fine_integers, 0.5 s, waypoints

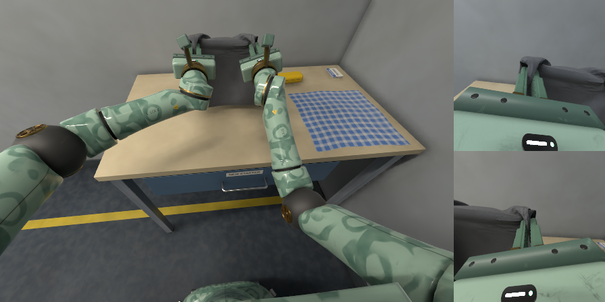R 764 -153 1041, 99 0 10, -3 -96 29, 7. L 765 34 1046, 99 0 11, 1 -100 -9, 10. Base. Head -6 52. Camera 185 -8 1266, 62 -6 -79, -10 -100 0
76442,-15273,104053,19456,2943,21591,723,76527,3364,104639,-20458,891,-22929,1020,0,0,0,-997,9022

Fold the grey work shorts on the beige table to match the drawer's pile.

76377,-15412,104034,19426,2935,21555,506,76524,3514,104624,-20402,841,-22907,555,-45,-1,0,-1002,9017
